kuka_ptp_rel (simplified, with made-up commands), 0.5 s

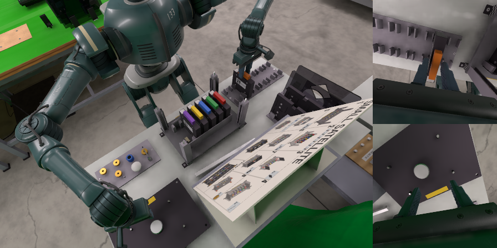R joints 88 53 -90 71 -90 88 -146, 544 -387 113, 0 0 -100, -27 -96 0, 62. L joints 119 71 -124 137 -88 79 63, 310 262 121, 0 0 -100, 0 -100 0, 27. Torso joints 364. Base. Camera 731 -255 763, -49 23 -84, 57 81 -11

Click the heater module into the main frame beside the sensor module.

L: GRIP(0.0)
